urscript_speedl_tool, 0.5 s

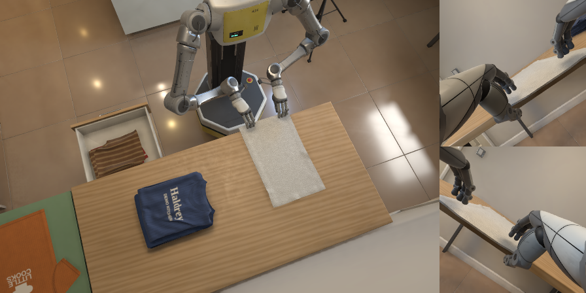R 169 1642 714, 29 79 -54, 35 -61 -71, 46, tips 14 20 134, 25 81 136, 7 82 135, -11 83 131. L 334 1642 774, 13 79 -60, -19 61 77, 46, tips 14 -20 134, 25 -82 135, 7 -82 135, -12 -83 131. Base. Camera 2459, 0 94 33, 100 0 0

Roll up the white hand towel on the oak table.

speedl(in_tool([-0.001, -0.013, 0.032, -0.40, -0.03, -0.03]), a=5) # right
rq_move(174) # right
set_thumb([0.002, 0.011, 0.000]) # right
set_index([0.000, -0.011, 0.000]) # right
set_middle([0.000, -0.009, 0.000]) # right
set_ring([0.000, -0.015, 0.000]) # right
speedl(in_tool([-0.002, 0.014, 0.031, 0.39, -0.04, 0.05]), a=5) # left
rq_move(173) # left
set_thumb([0.003, -0.013, 0.000]) # left
set_index([0.000, 0.014, 0.000]) # left
set_middle([0.000, 0.015, 0.001]) # left
set_ring([0.000, 0.015, 0.000]) # left
set_base([0.000, 0.000, 0.000])
